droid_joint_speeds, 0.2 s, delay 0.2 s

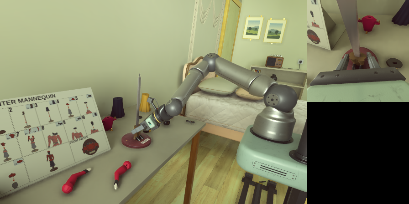R joints 29 72 62 120 -149 57 -72, 603 198 67, 75 20 -63, 25 -97 0, 55. Torso joints 469. Base. Camera 76 945 487, 49 -82 -29, -85 -53 7

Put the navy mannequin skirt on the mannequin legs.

[0.05, -0.04, 0.05, 0.09, 0.03, 0.04, -0.01, 0.48, -0.004, 0.000, 0.000, 0.00]
